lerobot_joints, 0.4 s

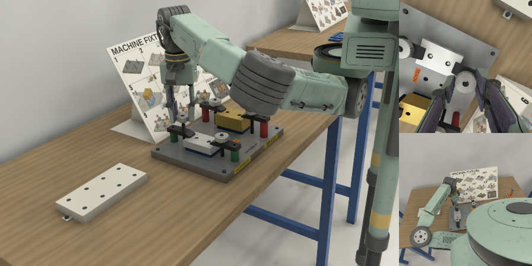R joints -75 110 72 118 64 95 -145, 613 71 114, 0 0 -100, 99 13 0, 35. Torso joints 608. Base. Camera 193 1017 581, 33 -83 -45, -94 -34 -6
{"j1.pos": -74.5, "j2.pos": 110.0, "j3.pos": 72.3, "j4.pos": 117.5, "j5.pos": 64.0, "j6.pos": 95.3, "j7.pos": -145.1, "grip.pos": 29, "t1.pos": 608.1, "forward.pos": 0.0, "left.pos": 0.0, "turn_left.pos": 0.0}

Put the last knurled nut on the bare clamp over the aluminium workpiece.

{"j1.pos": -74.6, "j2.pos": 109.4, "j3.pos": 73.4, "j4.pos": 118.4, "j5.pos": 65.0, "j6.pos": 94.3, "j7.pos": -145.4, "grip.pos": 26, "t1.pos": 608.1, "forward.pos": 0.2, "left.pos": -0.1, "turn_left.pos": 0.0}
